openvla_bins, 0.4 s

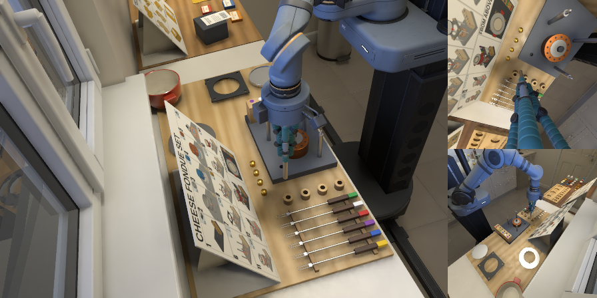R 150 11 916, 12 68 73, 10 -74 67, 10. Base. Camera 1662, -13 -67 -73

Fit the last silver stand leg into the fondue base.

126 102 170 128 128 128 1 128 128 128
